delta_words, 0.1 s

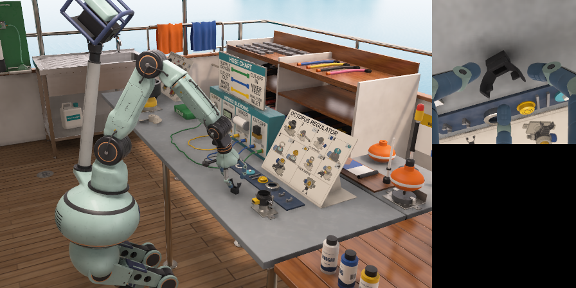R 72 816 1611, 23 95 20, 27 -26 92, 59, tips 0 -38 147, 32 19 146, -33 19 146. Base. Camera 883, 0 38 92, 100 0 0

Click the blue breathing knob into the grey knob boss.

R right 4 down 24 away 3 tipaway 0 close 13t500505500i496497500m507496500
